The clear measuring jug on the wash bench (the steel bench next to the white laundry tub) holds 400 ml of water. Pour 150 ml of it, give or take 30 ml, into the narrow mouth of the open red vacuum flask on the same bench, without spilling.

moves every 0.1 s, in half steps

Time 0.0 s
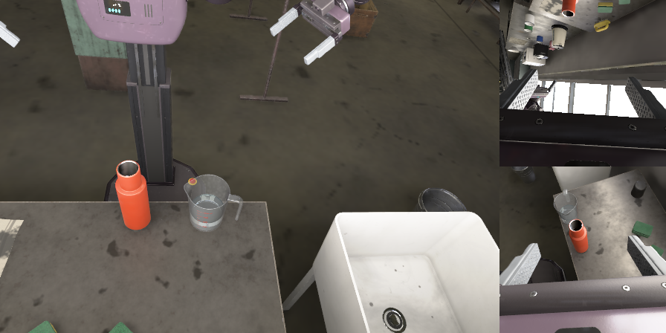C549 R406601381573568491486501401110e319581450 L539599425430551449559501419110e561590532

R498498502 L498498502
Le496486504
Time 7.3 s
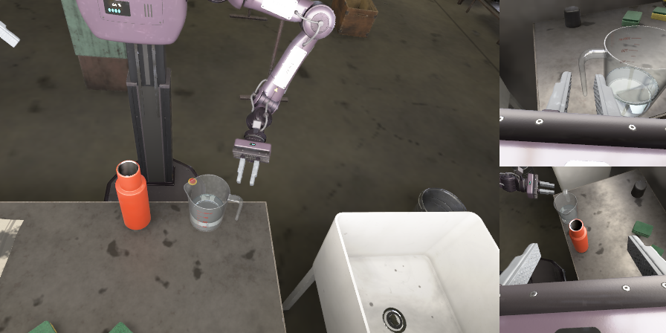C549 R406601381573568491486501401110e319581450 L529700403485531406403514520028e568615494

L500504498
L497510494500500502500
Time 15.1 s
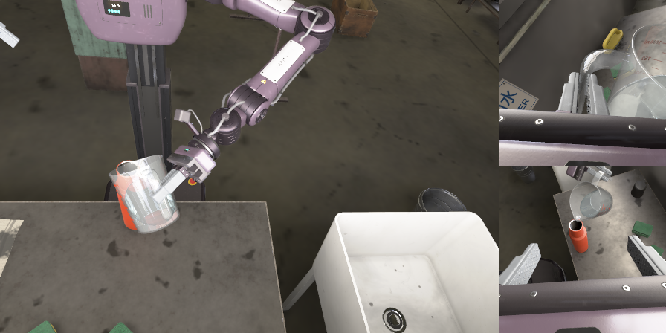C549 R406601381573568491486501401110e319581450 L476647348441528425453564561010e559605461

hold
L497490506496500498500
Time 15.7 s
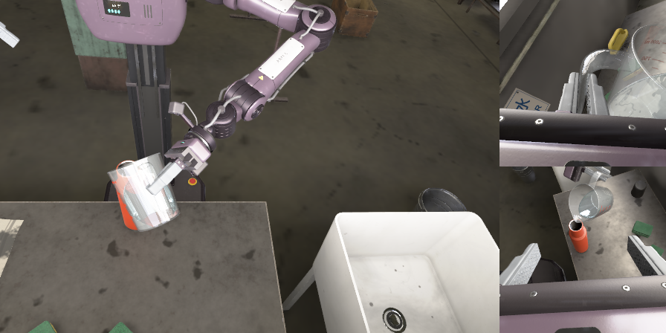C549 R406601381573568491486501401110e319581450 L474643351443525422460574553010e560604462

L488474519483500490500
L490478517487500489500
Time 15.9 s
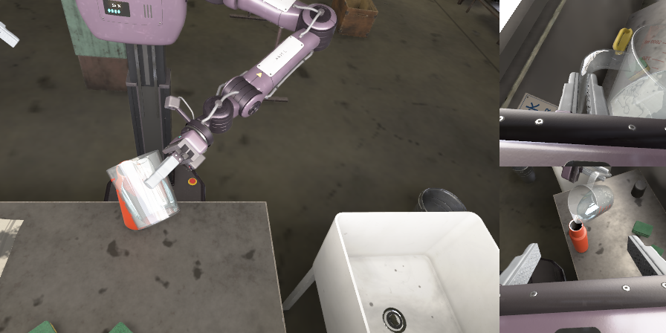C549 R406601381573568491486501401110e319581450 L473641352444522420463579548010e561604463

L491480513489500491500
L495486511491500495500
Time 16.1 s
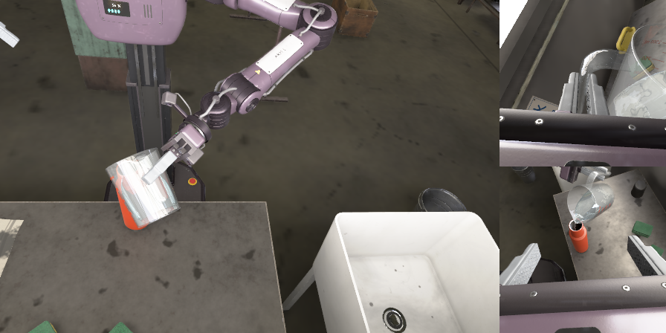C549 R406601381573568491486501401110e319581450 L472639353445521419466583545010e561604463

L497490508494500499500
hold
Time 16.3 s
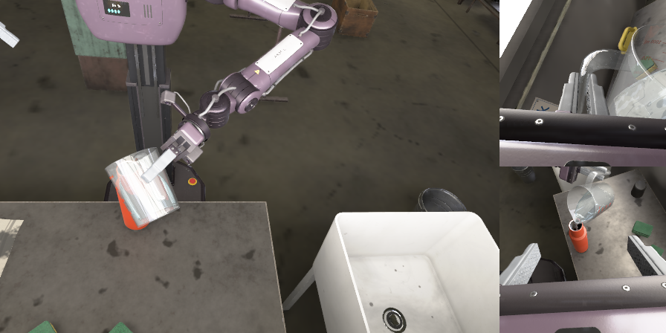C549 R406601381573568491486501401110e319581450 L471639354445520419467584543010e561604463

L499494506500500500500
L499494506500500498500
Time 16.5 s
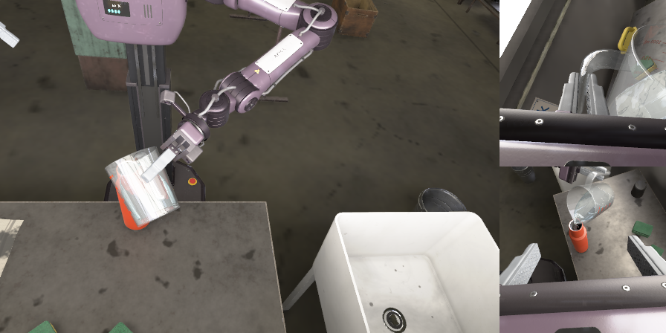C549 R406601381573568491486501401110e319581450 L471639354445521419467584544010e561604464

L500494504498500498500
L500494504
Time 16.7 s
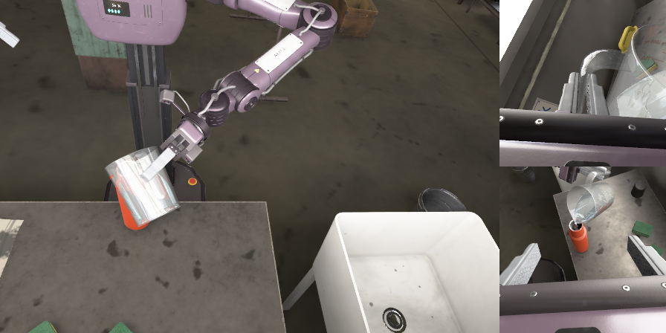C549 R406601381573568491486501401110e319581450 L471639354445520419468585543010e561604464

L500494504498500500500
L498494504
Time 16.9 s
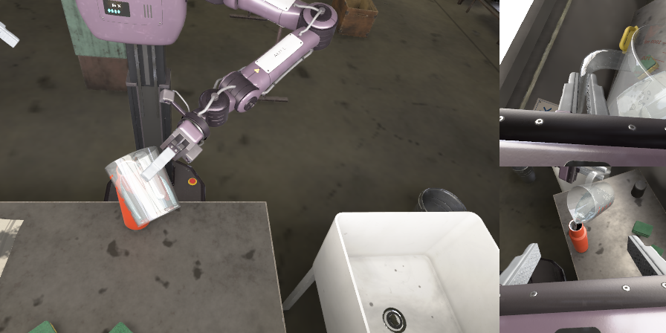C549 R406601381573568491486501401110e319581450 L471638354445520419468585542010e561604464

L499496506498500500500
hold
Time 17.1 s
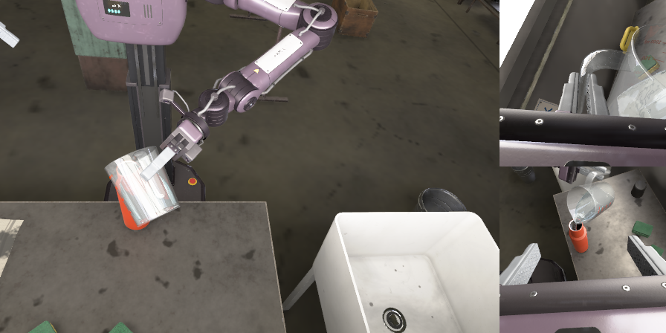C549 R406601381573568491486501401110e319581450 L471638354445519418468585541010e561604464

L501496506
L499494506498500500500
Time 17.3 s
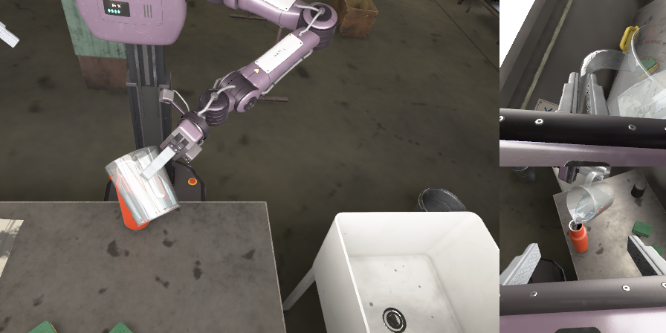C549 R406601381573568491486501401110e319581450 L471638355445519419468585542010e561604464

hold
hold
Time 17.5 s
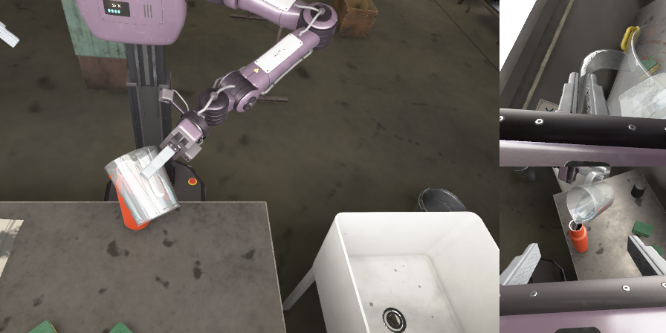C549 R406601381573568491486501401110e319581450 L471638355446519418469586541010e561604464

L498494504498500498500
hold
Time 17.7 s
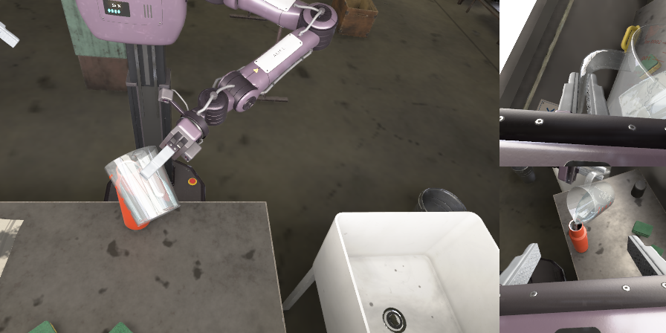C549 R406601381573568491486501401110e319581450 L471638355446519418470586540010e561604464

L499494506
hold
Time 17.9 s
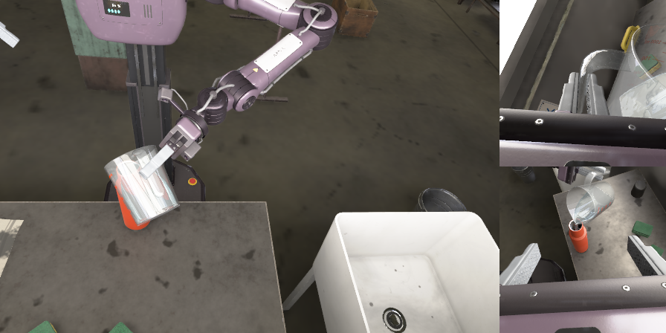C549 R406601381573568491486501401110e319581450 L470638355446519418470586540010e561604464

L500494504498500500500
L500494504498500498500
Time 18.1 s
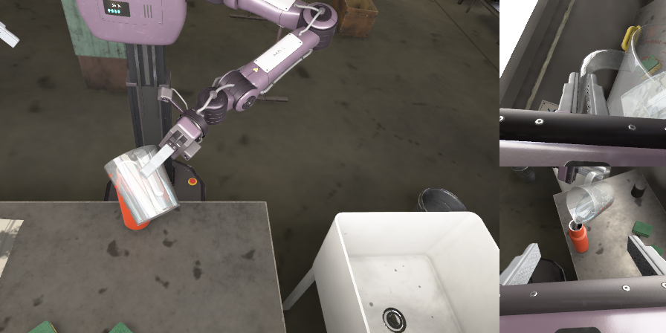C549 R406601381573568491486501401110e319581450 L470637355446518418470587539010e561604464

hold
L501494506498500500500
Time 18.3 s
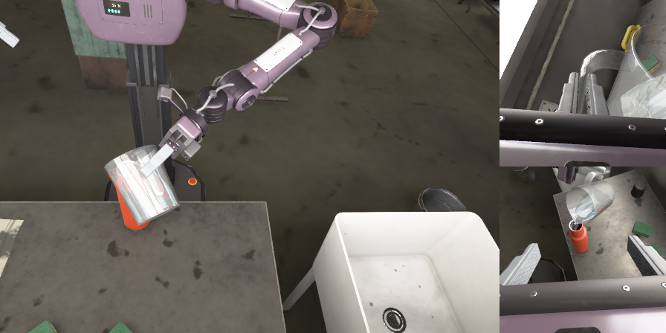C549 R406601381573568491486501401110e319581450 L470637355446518418471587539010e561604464

L499494506
L499496506498500500500
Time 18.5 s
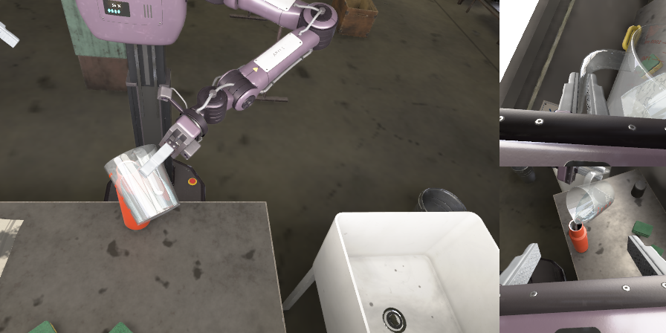C549 R406601381573568491486501401110e319581450 L470637356446518418471587538010e561604464

L498494504
L500494504498500498500
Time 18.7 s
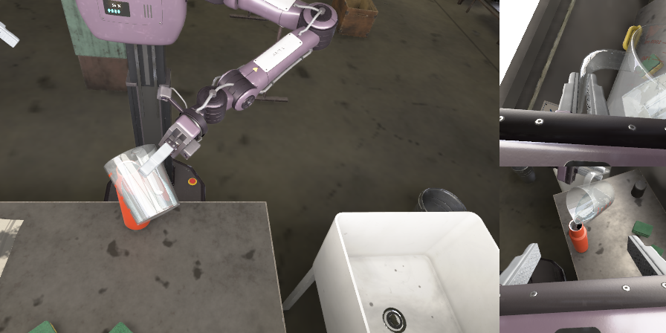C549 R406601381573568491486501401110e319581450 L470637356446518418471588538010e561604464

L498494504
L499496506e495494490
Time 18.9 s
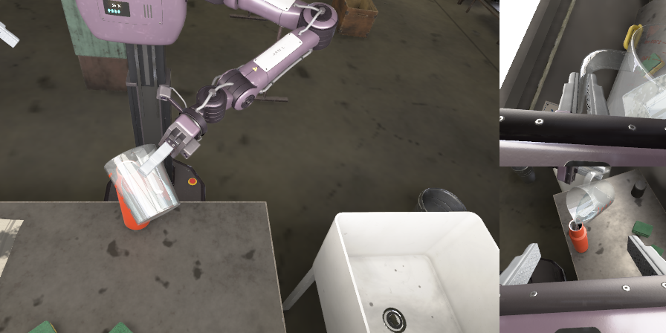C549 R406601381573568491486501401110e319581450 L470637356446518418472588537010e561604464

L499496506498500500500
L499494506
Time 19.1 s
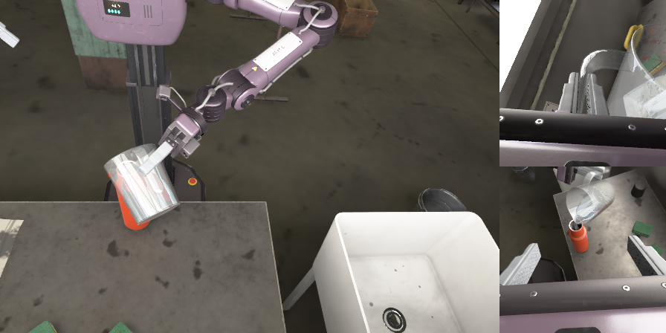C549 R406601381573568491486501401110e319582450 L470636356446517417472589537010e561603464

hold
L500494504498500498500
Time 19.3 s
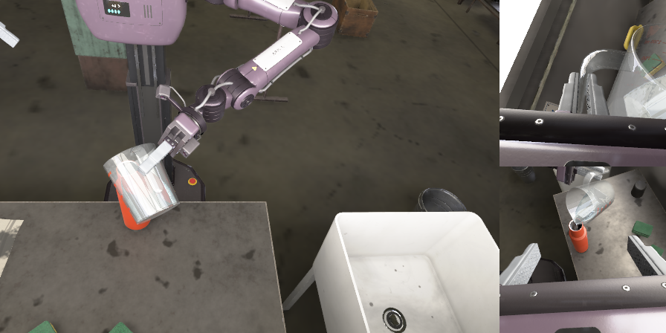C549 R406601381573568491486501401110e319582450 L470636356446517417472589537010e561603464

L500496504
L506504497507500505500
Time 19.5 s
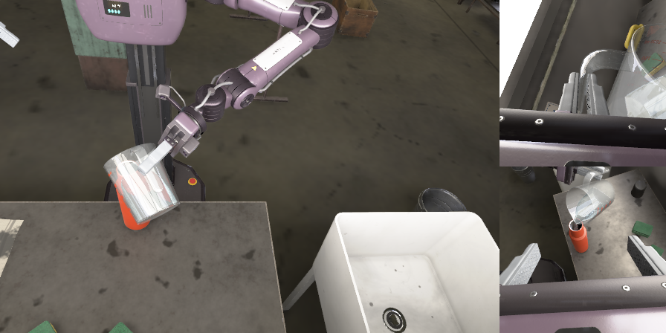C549 R406601381573568491486501401110e319582450 L470636356446517417472589537010e561603464

L511514489513500513500
L516520484520500516500
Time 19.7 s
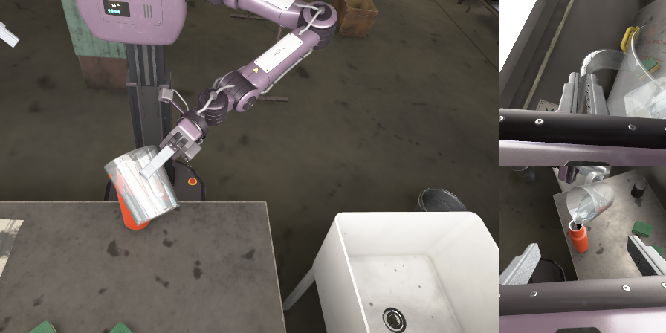C549 R406601381573568491486501401110e319582450 L471639354445520419467584542010e561603463

L518524482522500518500
L514520484520500514500
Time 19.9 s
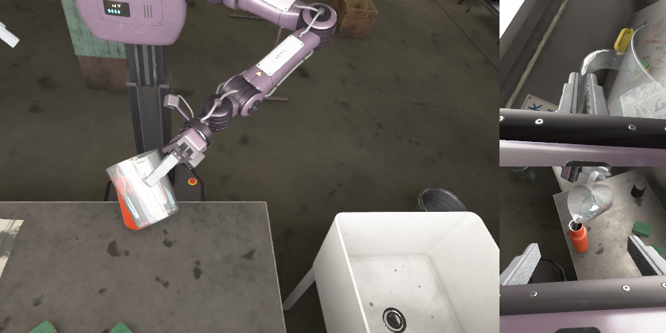C549 R406601381573568491486501401110e319582450 L473642352444523421462578550010e561604463

L511516491515500510500
L506506497
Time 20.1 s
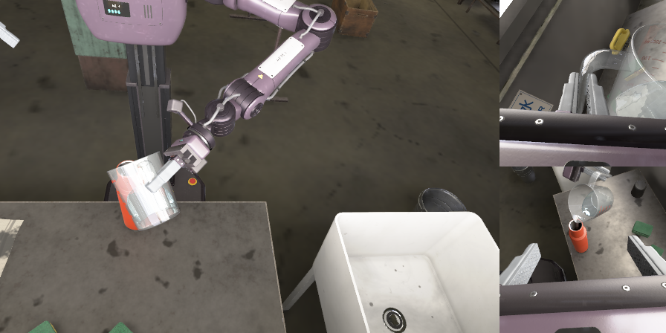C549 R406601381573568491486501401110e319582450 L474643351443525422460574553010e560604462

hold
hold
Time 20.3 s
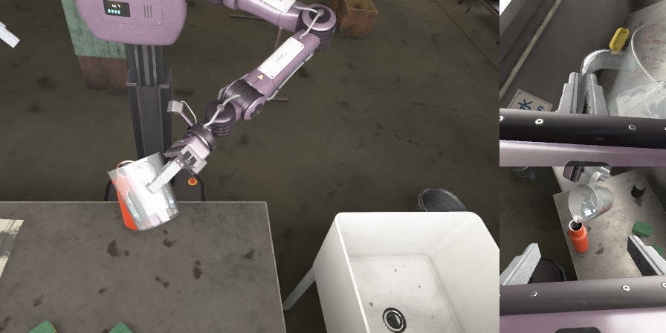C549 R406601381573568491486501401110e319582450 L474644351443525422460575553010e560604462

L500496504502500502500
hold
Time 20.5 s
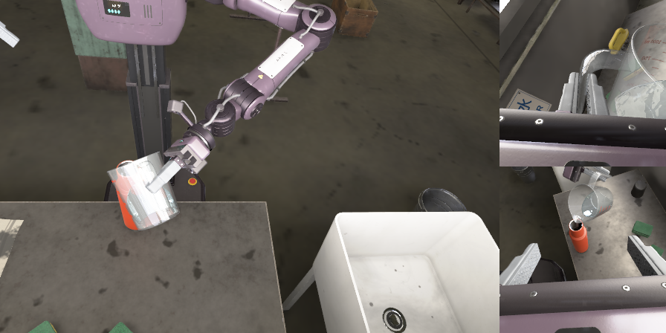C549 R406601381573568491486501401110e319582450 L474644351443525422459574554010e560604462

L502496502
hold
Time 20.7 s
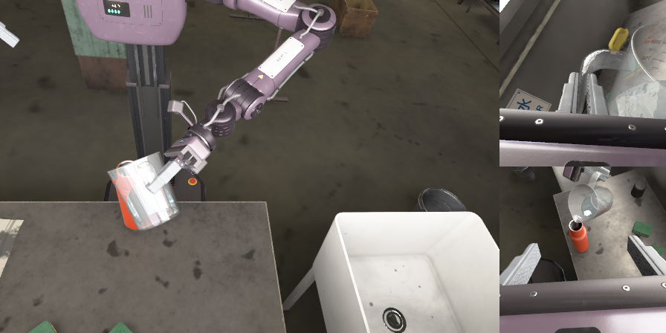C549 R406601381573568491486501401110e319582450 L474644351443525422459574554010e560604462

hold
L502498502502500502500
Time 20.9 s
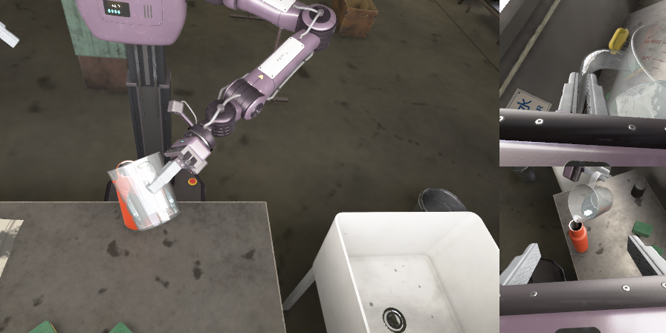C549 R406601381573568491486501401110e319582450 L474644351443525422459574554010e560604462

L504502498505500506500
L509506493509500509500
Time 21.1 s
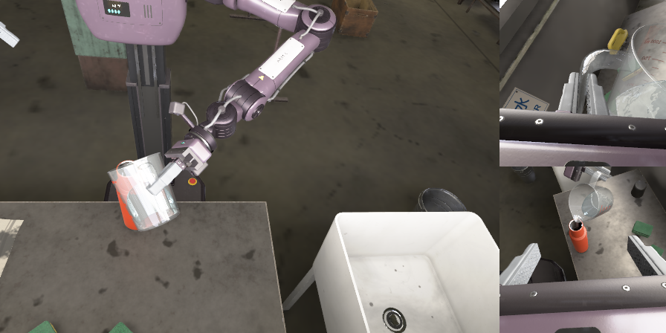C549 R406601381573568491486501401110e319582450 L474644350442526423458572555010e560604462

L515514490513498511500
L525520489515494512500
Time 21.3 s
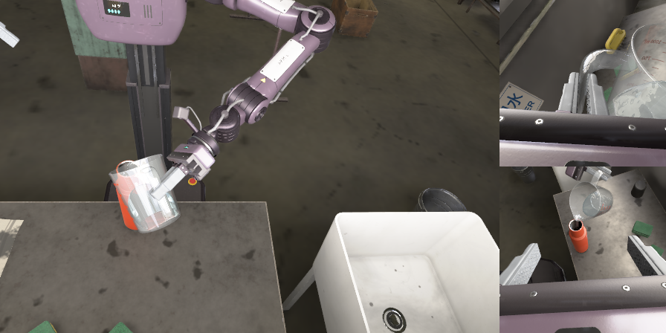C549 R406601381573568491486501401110e319582450 L476646349442527424455568558010e560605461

L534526494520490514500
L540528502520486518500
